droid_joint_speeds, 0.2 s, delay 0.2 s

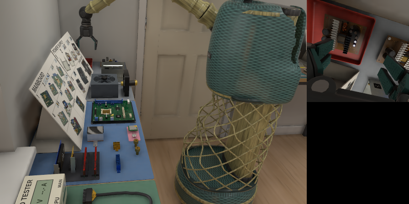R joints 122 10 -12 67 6 -55 67, 917 -451 133, 1 0 -100, -100 -7 -1, 102. Torso joints 580. Base. Camera 663 1335 638, -12 -88 -45, -99 9 7

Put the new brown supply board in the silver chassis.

[0.36, 0.02, -0.09, 0.74, -0.03, 0.39, -0.11, 0.09, 0.000, 0.000, 0.000, 0.00]
